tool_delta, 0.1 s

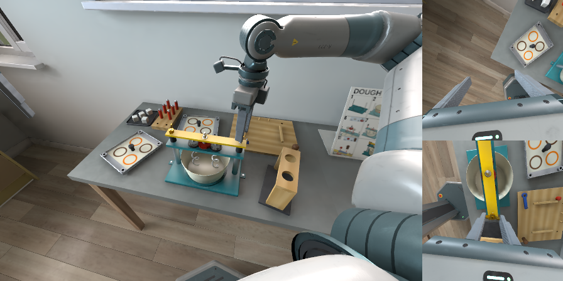R 101 330 374, 0 100 -1, 46 0 89, 41. L -592 255 351, 0 100 0, 93 0 38, 128. Base. Head -22 44. Camera 567, 0 70 72, 100 0 0

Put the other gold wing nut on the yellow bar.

R500501504500500500488 L500500500 B500500500 E501500
